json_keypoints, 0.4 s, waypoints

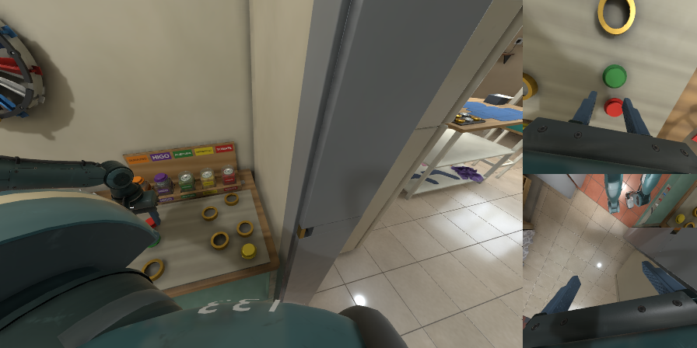R 348 -229 1291, 0 0 -100, 0 100 0, 110. L 224 532 894, -1 0 -100, -68 74 1, 46. Base. Head 29 40. Camera 104 40 1393, 67 37 -64, 48 -88 0
{"right": {"points": [348.2, -229.4, 1410.7, 348.1, -294.4, 1290.8, 348.4, -164.4, 1290.7]}, "left": {"points": [224.9, 531.0, 1014.3, 201.8, 555.8, 894.6, 246.4, 507.2, 894.0]}, "base": [0.0, 0.0, 0.000], "head": [0.498, 0.701]}

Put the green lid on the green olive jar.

{"right": {"points": [348.3, -229.3, 1410.8, 348.3, -294.3, 1290.8, 348.6, -164.3, 1290.8]}, "left": {"points": [201.4, 512.0, 989.5, 177.8, 536.8, 869.8, 222.3, 488.2, 869.1]}}
